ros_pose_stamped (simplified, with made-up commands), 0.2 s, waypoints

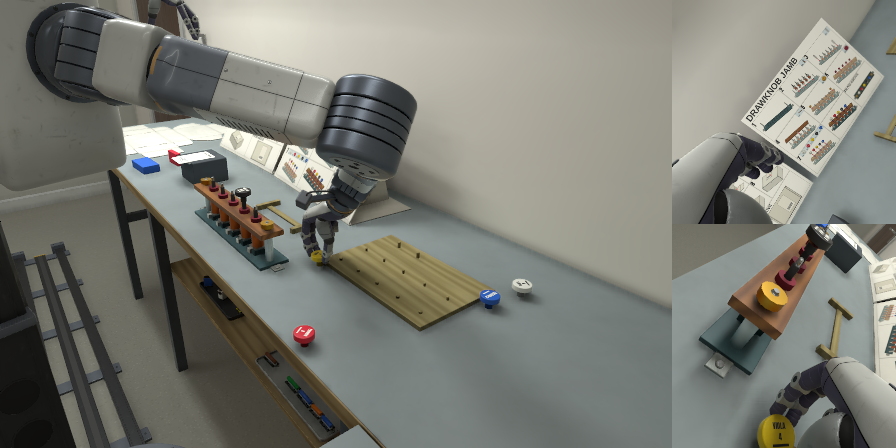R 433 -232 28, 0 0 -100, 21 98 0, 27, tips 15 26 124, 24 67 125, 6 67 125, -10 40 62, -21 40 56. L 511 377 432, 0 0 -100, -77 64 0, 96, tips 15 12 123, 21 -106 124, 4 -106 125, -13 -107 122, -28 -104 102. Base. Camera -201 -862 509, 67 61 -42, 68 -74 -1
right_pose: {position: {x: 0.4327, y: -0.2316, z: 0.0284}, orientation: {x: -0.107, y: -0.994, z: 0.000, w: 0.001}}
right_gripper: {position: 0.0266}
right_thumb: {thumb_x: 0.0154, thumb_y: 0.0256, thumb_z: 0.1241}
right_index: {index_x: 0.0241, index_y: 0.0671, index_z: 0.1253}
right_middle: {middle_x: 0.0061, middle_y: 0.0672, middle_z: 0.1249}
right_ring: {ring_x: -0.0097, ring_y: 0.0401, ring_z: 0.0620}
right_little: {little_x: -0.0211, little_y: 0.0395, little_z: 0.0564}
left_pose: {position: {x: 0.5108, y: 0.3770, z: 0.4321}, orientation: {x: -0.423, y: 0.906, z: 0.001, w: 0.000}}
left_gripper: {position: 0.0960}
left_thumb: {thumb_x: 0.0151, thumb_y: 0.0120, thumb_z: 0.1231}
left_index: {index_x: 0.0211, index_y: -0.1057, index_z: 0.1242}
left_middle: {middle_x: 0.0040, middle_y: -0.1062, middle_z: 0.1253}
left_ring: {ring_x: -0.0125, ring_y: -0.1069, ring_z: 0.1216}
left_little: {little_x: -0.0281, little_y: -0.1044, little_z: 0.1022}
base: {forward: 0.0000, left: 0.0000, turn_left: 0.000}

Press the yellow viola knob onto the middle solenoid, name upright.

right_pose: {position: {x: 0.4326, y: -0.2315, z: 0.0304}, orientation: {x: -0.107, y: -0.994, z: 0.000, w: 0.001}}
right_gripper: {position: 0.0118}
right_thumb: {thumb_x: 0.0191, thumb_y: 0.0586, thumb_z: 0.1113}
right_index: {index_x: 0.0210, index_y: 0.0483, index_z: 0.1195}
right_middle: {middle_x: 0.0058, middle_y: 0.0495, middle_z: 0.1180}
right_ring: {ring_x: -0.0097, ring_y: 0.0401, ring_z: 0.0590}
right_little: {little_x: -0.0209, little_y: 0.0395, little_z: 0.0551}
